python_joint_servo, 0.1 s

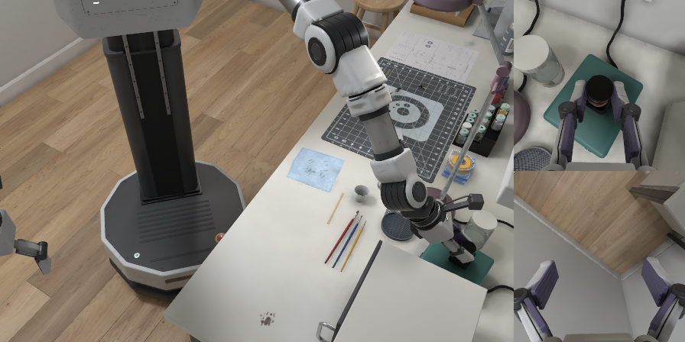R joints 117 0 68 0 -49 0, 679 -248 277, 0 0 -100, 0 100 0, 96. L joints 82 19 39 103 31 112, 714 598 100, 31 67 -68, 91 -41 0, 29. Torso joints 770. Camera 1133 33 941, -65 17 -74, 24 97 1
right.servo_j([2.049, -0.001, 1.186, -0.001, -0.861, 0.001])
right.gripper.move(0.096)
left.servo_j([1.435, 0.324, 0.674, 1.802, 0.550, 1.963])
left.gripper.move(0.029)
torso.move(0.770)

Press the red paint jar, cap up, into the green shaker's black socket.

right.servo_j([2.049, -0.001, 1.184, -0.001, -0.862, 0.002])
left.servo_j([1.430, 0.324, 0.665, 1.808, 0.549, 1.956])
left.gripper.move(0.000)
